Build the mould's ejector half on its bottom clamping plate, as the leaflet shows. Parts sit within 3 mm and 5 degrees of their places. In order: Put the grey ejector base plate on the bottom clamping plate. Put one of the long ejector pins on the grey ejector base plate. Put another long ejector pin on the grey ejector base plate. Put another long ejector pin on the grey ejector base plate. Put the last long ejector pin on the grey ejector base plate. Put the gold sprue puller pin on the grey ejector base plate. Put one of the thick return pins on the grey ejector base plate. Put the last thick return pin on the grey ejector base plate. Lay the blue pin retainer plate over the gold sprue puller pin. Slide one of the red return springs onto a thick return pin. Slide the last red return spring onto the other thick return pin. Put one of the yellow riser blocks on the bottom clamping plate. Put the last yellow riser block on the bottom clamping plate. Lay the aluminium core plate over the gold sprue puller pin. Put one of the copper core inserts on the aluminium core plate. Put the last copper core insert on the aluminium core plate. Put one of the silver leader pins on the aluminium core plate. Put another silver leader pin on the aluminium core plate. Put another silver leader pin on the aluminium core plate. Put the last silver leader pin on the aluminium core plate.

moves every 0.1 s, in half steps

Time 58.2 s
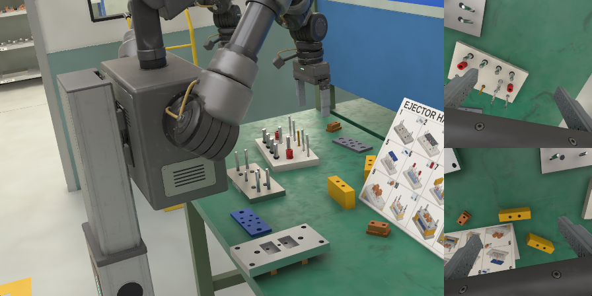C520 R548618614500600500463500593110e531517556 L498620719500600500463500593110e438534715

hold
R500496500 L500496500
R500484500e500484500 L500484500e500484500
R500468500e500468500 L500468500e500468500
R500452500e500454500 L501452498e500454500
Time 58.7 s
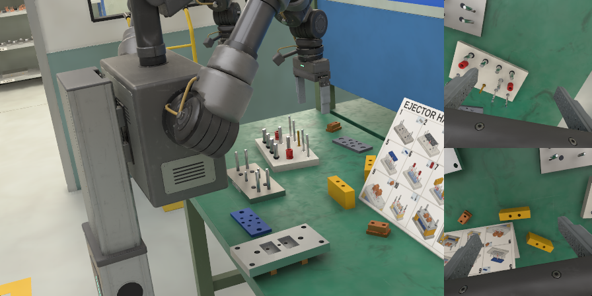C520 R548614614500600500463500593110e531514555 L499617719500600500463500593110e438531714

R499444497e497450497 L499444497e499450497
R501442498e497448497 L499442497e498448495
R500450500e498452499 L500448500e499450497
R500456500e502456501 L500456500e500454500
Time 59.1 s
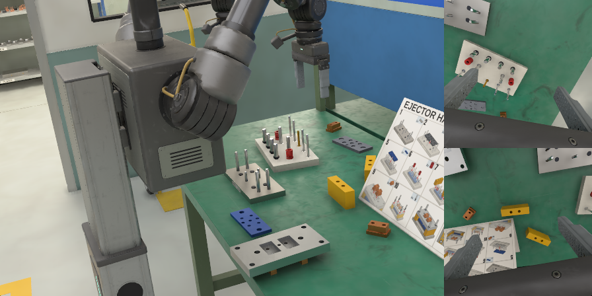C520 R548604614500600500463500593110e530505555 L498607718500600500463500593110e438521714

R500456500e500454500 L500454500e500454500
R500456500e500456500 L500458500e500456500
R498456499e500456500 L500456500e500458500
R498456499e500456500 L500458500e502458501
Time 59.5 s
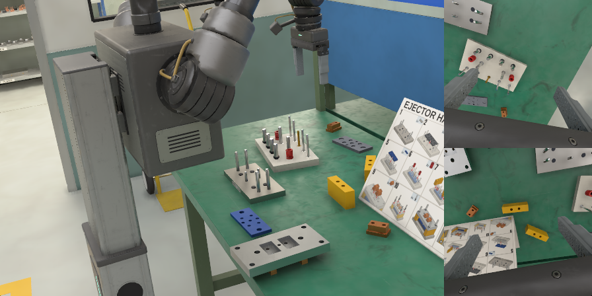C520 R548595614500600500463500593110e530496555 L499598719500600500463500593110e438513714

R501458498e502456501 L500456500e499456502
R501466498e503458503 L500464500e500460504
R500478500e505470504 L500478500e500472504
R500492500
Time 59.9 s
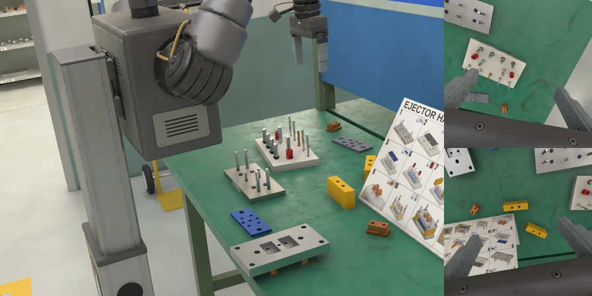C520 R548588614500600500463500593110e531488555 L499591719500600500463500593110e438505715

hold
hold
hold
hold
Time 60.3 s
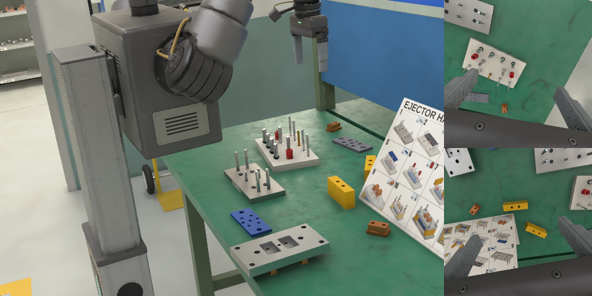C520 R548588614500600500463500593110e531488556 L499591719500600500463500593110e438505715

R507498471500516500500
R518498438500532500500
R526498405500548500500e539488416
R531498388500554500500e551496397
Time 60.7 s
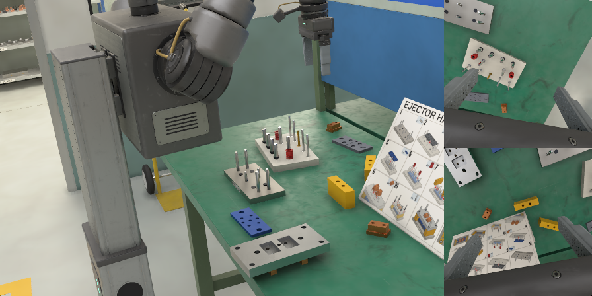C520 R551588604500600500480500598110e535486547 L498591719500600500463500593110e438505715

R533498377500560500500e561508382
R533500376500562500500e559520375
R534500378500562500500e553526375
R533500382499560502500e544532376
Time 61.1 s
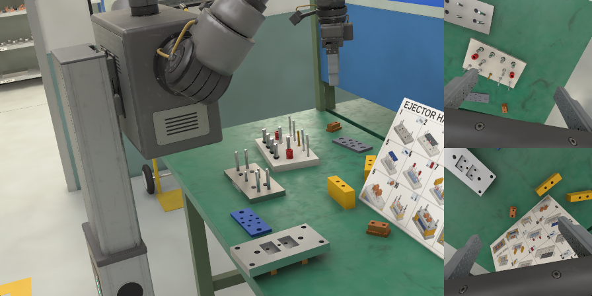C520 R558588578500600501526499597110e546489523 L499591719500600500463500593110e438505715

R534498380497562501500e531532377
R533498377498562499500e524538376
R532498379498562499500e512536380
R532498379500562500500e508546379
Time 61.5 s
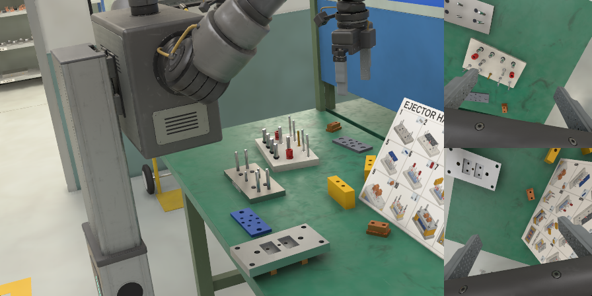C520 R564588554500600501563500577110e551496498 L499591719500600500463500593110e438505715

R534498380498562499500e496544385
R534498380498560499500e484538393
R533498382498560499500e473532404
R532498384498560499500e469532409
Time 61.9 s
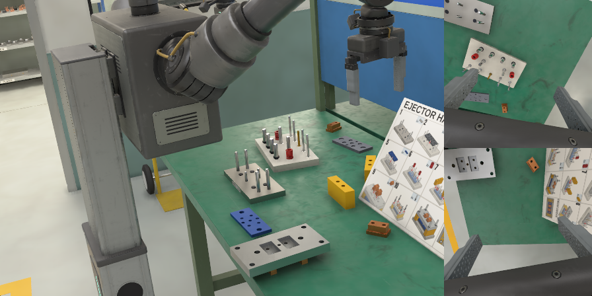C520 R571588531500600500589500546110e549505476 L499591719500600500463500593110e438505715

R527498403498550499500e473526432
R521498429500536500500e475512454
R513498462500520500500e483500478 L500500500
hold
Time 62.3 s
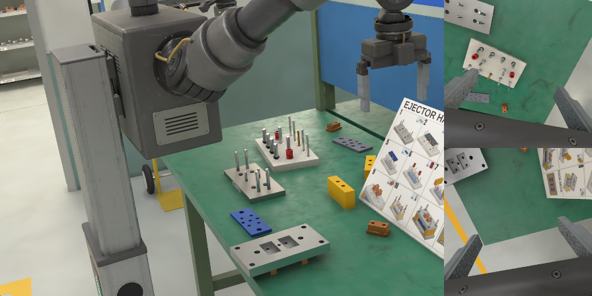C520 R574588518500600501597500525110e544508465 L499591718500600500463500593110e438505715

hold
hold
hold
B500500497
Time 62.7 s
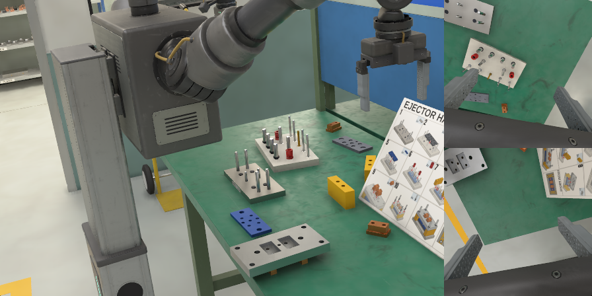C520 R574587519500600500597500525110e544508465 L499591719500600500463500593110e438505715

B500500487
B500500472
R499500497 L503500499 B500500457
R500500494 L504498495 B500500445
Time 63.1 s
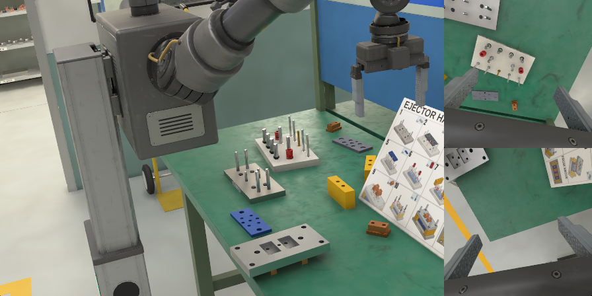C520 R569587507500600500599500516110e536508459 L511591714500600500471500596110e448505715

B500500435
B500500428
R498500498 L500498498 B500500423
L500500500 B500500422
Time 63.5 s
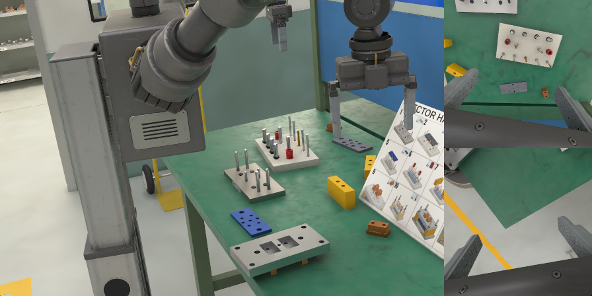C520 R556588485500600500600500499110e512508442 L536591698500600500489500599110e477504710

B500500423
B500500429
B500500438
B500500447
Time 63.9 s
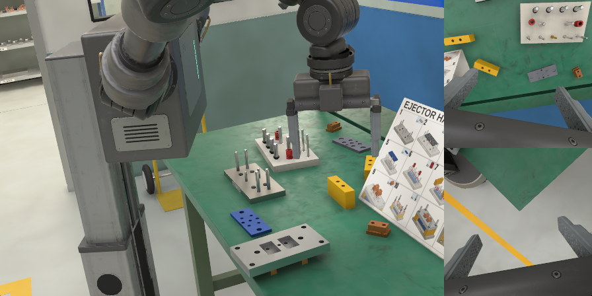C520 R533588462500600501597500476110e484508430 L562591674500600500511500599110e505504700

L498500504 B500500459
R501498504 B500500474
L499500504
R503500506 L497500505
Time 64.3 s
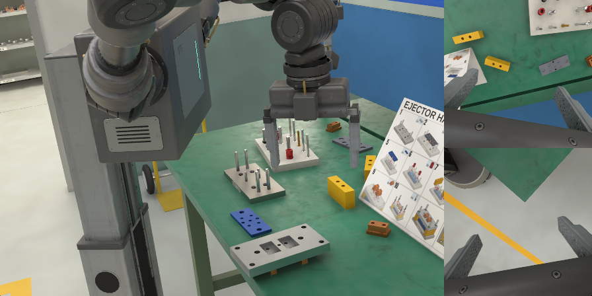C520 R526587456500600500595500470110e472508427 L569591666500600500518500598110e516504695

hold
hold
L500500500
hold
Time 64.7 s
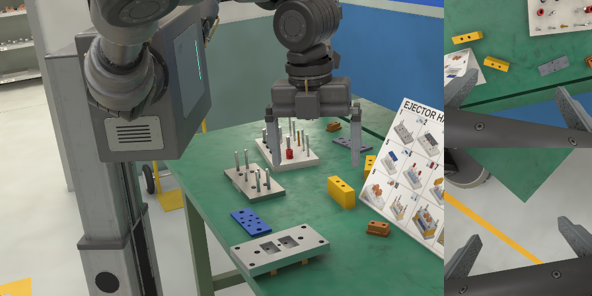C520 R527588457500600500595500470110e473508428 L568591667500600500517500598110e515505695

hold
hold
hold
hold
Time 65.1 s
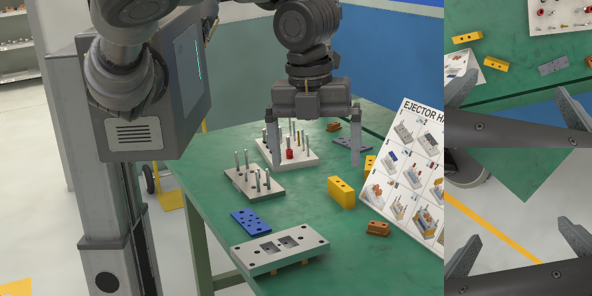C520 R527588457500600500595500470110e473508428 L568591667500600500517500598110e515505695

L499498504
L498496513500498500500
L498496521498496498500
L496496531498494498500e477504519
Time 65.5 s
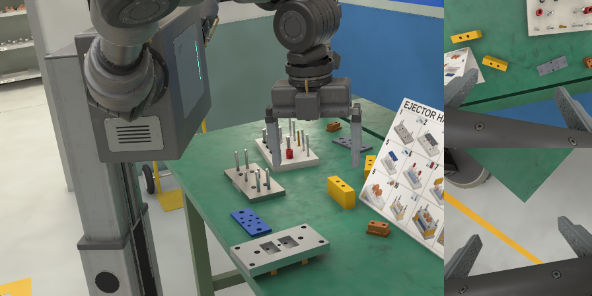C520 R527588457500600500595500470110e473508428 L568590669501600499516501599110e514505696

L494496542495492497500e471502520
L491494550495492497500e464504523
L488494557493490497500e461510530
L483498562493490497500e457516532
